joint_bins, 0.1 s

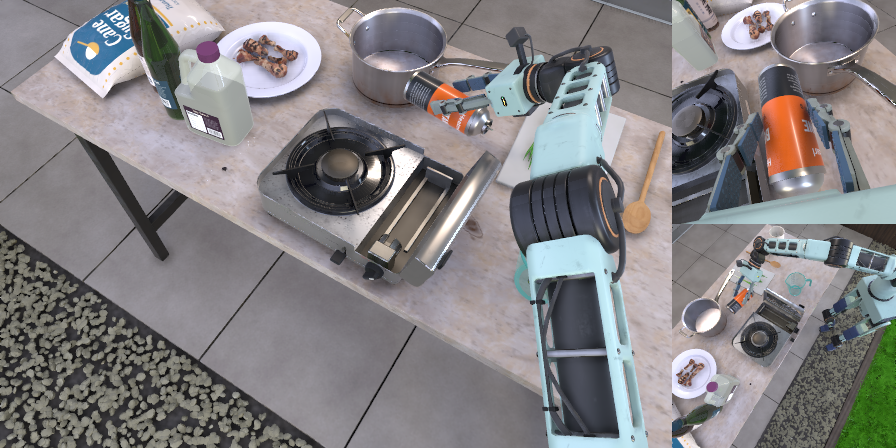R joints 7 68 -42 53 -84 -68 -97, 817 -144 1005, 63 45 -63, 58 -81 -1, 64. Torso joints 389. Camera 127 222 1734, 53 -10 -84, -22 -98 -2

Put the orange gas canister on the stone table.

132 137 131 121 131 131 125 100 128
